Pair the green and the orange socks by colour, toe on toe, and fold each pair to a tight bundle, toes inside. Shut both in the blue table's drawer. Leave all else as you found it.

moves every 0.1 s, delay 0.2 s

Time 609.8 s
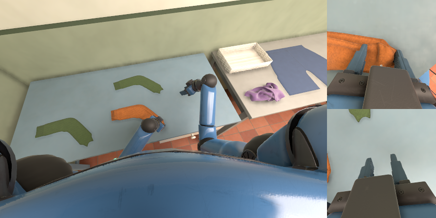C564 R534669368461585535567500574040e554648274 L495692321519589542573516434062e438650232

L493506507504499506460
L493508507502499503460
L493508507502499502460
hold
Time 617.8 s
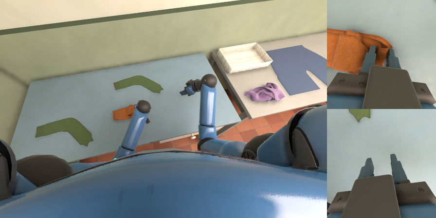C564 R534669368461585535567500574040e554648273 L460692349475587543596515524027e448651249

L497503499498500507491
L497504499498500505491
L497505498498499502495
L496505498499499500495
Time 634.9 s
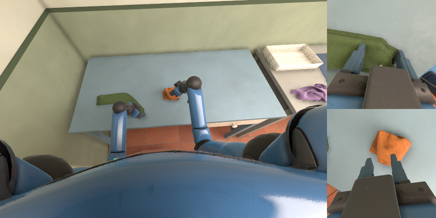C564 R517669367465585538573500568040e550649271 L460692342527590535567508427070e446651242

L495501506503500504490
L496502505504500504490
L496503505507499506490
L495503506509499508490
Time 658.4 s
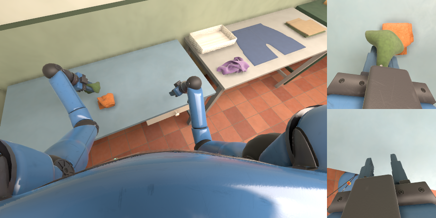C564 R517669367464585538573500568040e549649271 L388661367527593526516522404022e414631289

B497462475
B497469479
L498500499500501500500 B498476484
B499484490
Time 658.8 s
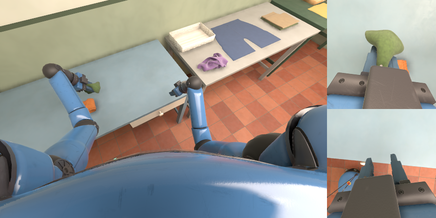C564 R516669366464585538573500568040e549649271 L388661367527593526516522404022e413631289

hold
hold
hold
hold
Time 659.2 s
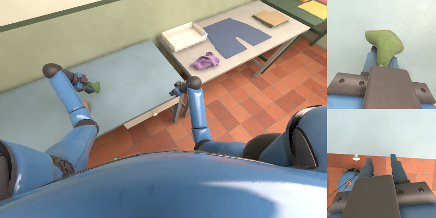C564 R516669367464585538573500568040e549649271 L388661367527593526516522404022e414631289

hold
hold
L501499500
hold
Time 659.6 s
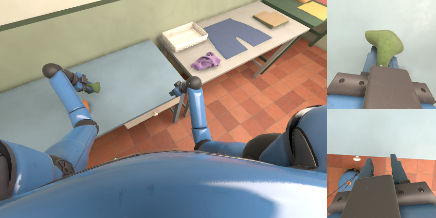C564 R517669367464585538573500568040e549649271 L388661367527593526516522404022e414631289

hold
hold
hold
hold
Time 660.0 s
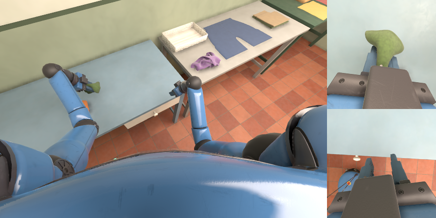C564 R517669367465585538573500568040e550649271 L388661367528593526516522404022e415631289

R490516490501502501503
R479532480503505502506
R475537475503506502500
R475536476503506503507
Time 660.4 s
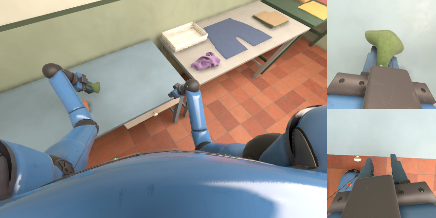C564 R511678361465584542577500564046e550650264 L388661367527593526516522404022e414631289

R475537477504505503500
R476538476504505502503
R476537476503506502500
R476537477503506503503
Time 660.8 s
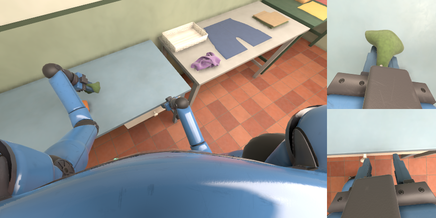C564 R500695351466580549582499558053e553651251 L388661367527593526516522404022e414631289

R476537477503505503500
R477534478503504503500
R486521485502503502500
hold
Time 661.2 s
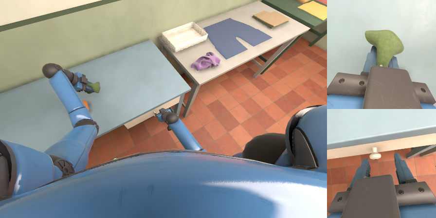C564 R491708343467577555586500552056e557651247 L388661367527593526516522404022e414631289

hold
hold
R500500500
hold
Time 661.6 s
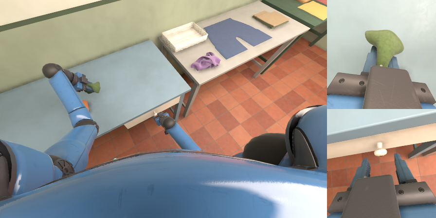C564 R490710341467577555586500551056e557651246 L388661367527593526516522404022e414631289

R496508506
R489521516
R486527520
R489523517
R494514510
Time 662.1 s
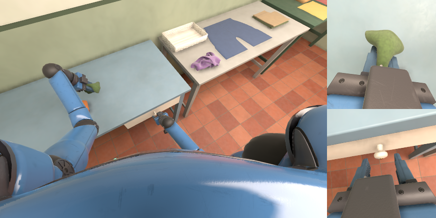C564 R486718347467577555586500551056e552651253 L388661367527593526516522404022e414631289

R498505503
hold
R500499499
R500499500500500500460
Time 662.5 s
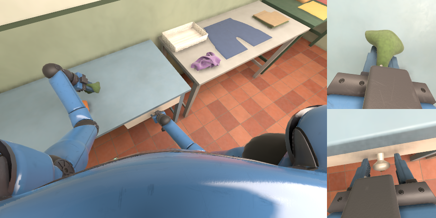C564 R484722349467577555586500551056e550651257 L388661367528593526516522404022e414631289

R500500500500500500460
R500500500500500500460
hold
R500499500500500500460
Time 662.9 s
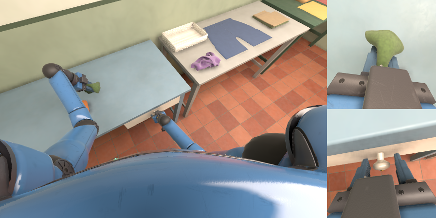C564 R484722349467577555586500551046e550651257 L388661367528593526516522404022e414631289

R500499500500500500464
hold
hold
hold
hold
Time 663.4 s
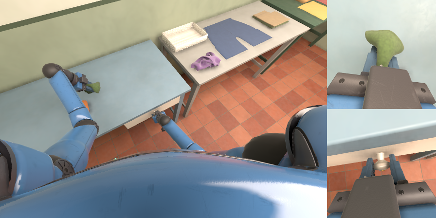C564 R484722349467577555586500551035e549651257 L388661367527593526516522404022e414631289

hold
R504499494 L520503492499499500500
R508499487 L541507485498497500500
R514499475 L550508482497496500500
R520499466 L550507481497496499500
R523499461 L549507481497496498500
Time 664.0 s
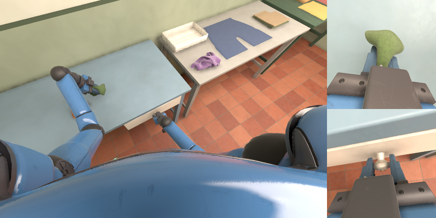C564 R488722342467577555586500551035e553651251 L405664361526594524522519404022e423638282

R523499462 L547508481497496499500
R522499463 L547508482497496499500
R522499463 L548508482497496499500
R523499462 L548508482497496499500
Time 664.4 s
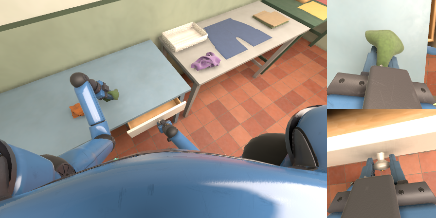C564 R497722328467577556586500550035e565649238 L423668355526594522528515405022e434645273

R523499461 L548508482497496499500
R523499462 L548508482497496498500
R523499463 L548508482497496498500
R520499468 L548509482497495499500
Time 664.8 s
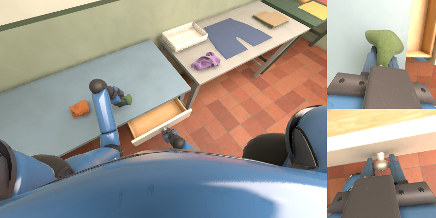C564 R506722311468576556586500550035e578644228 L444671347525595520535511407022e442648263

R516499475 L548508482497495499500
R510500486 L548508482497496499500
L547509483497496498500
L548509483496495498500
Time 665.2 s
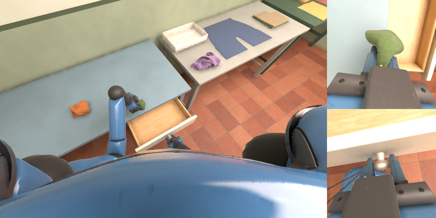C564 R512722301468576556586500550035e588640226 L468676338525595518542506409022e447650255

R503500498 L548508483497495499500
L548508483497495499500
L545508484497495498500
L528504490
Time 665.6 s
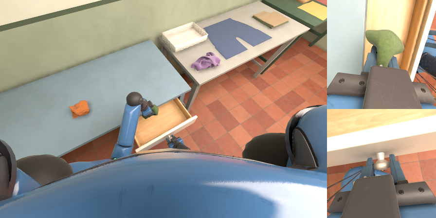C564 R512722301467576556586500550035e588640226 L487679331524596516548503412022e449651250

L509501496
L501500500
L500500501499499500500
hold
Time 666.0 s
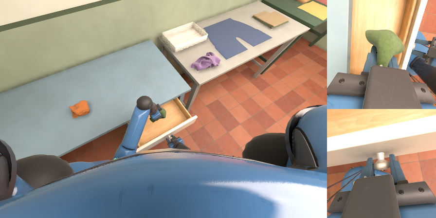C564 R512722301467576556586500551035e588640226 L494681329526595515550501413022e449651250

hold
hold
hold
L501499500499499499500
L502499501
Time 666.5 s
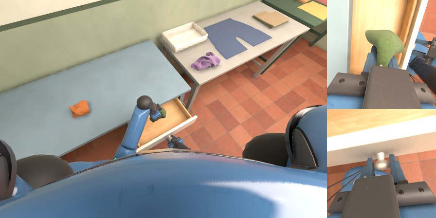C564 R512722301467576556586500551035e588640226 L493681329525596515550500413022e449651250

L501500501500499500500
L501500500
hold
hold
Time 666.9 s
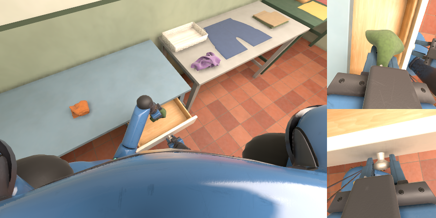C564 R512722301467576556586500551035e588640226 L494681329526595515551500414022e450651251

hold
L500521500
L501543500
L502551500
L505548502
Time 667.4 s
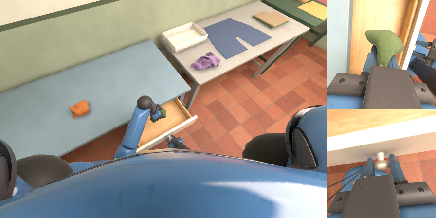C564 R512722301467576556586500551035e588640226 L494687329525596515550500414022e449651249

L515541508
L525532514
L532523518
L535518520
